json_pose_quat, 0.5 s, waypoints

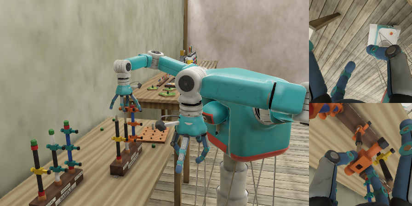R 418 -359 303, -1 1 -100, 55 84 0, 17, tips 0 -15 123, 78 0 121, 0 15 124, -78 0 121. L 388 360 367, 0 0 -100, 75 -66 0, 30, tips 0 22 123, 96 0 109, 0 -22 123, -96 0 108. Base. Camera 689 1004 728, -29 -92 -28, -95 31 -2
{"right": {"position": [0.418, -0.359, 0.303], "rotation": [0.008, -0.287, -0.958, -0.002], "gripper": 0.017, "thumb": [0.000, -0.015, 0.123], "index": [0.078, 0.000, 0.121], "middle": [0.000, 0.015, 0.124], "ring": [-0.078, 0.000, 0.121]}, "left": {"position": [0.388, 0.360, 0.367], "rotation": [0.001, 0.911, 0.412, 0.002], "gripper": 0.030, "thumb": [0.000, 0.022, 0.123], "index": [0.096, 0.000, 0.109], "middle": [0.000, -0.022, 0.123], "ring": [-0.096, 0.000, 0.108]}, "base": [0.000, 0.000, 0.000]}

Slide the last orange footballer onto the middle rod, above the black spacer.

{"right": {"position": [0.416, -0.359, 0.277], "rotation": [-0.093, -0.281, -0.953, 0.070], "gripper": 0.001, "thumb": [0.000, -0.010, 0.121], "index": [0.082, 0.000, 0.119], "middle": [0.000, 0.007, 0.120], "ring": [-0.082, 0.000, 0.119]}, "left": {"position": [0.388, 0.359, 0.367], "rotation": [0.003, 0.911, 0.412, 0.003], "gripper": 0.031, "index": [0.096, 0.000, 0.108]}}
